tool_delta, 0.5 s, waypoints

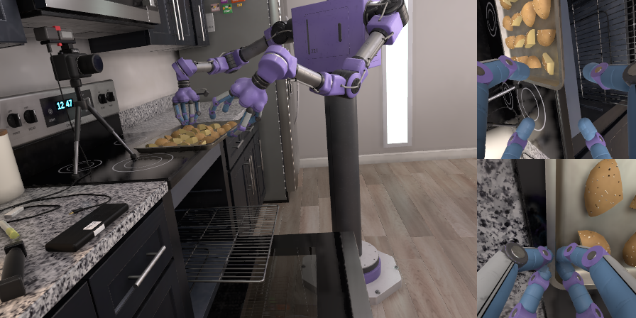R -281 290 1759, -3 100 -4, -87 -5 -48, 3, tips 0 -13 178, 11 0 178, 1 10 178, -11 -2 179. L -60 209 1253, -63 66 41, 77 47 43, 99, tips 0 59 179, 60 0 179, 0 -59 179, -60 0 179. Camera 712, -3 27 96, 99 12 0

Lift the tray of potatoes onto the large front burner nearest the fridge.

R418527498501499499497t502524483i465486473m499466473r534518473 L503499493499500499501t500500500i500500500m500500500r500500500
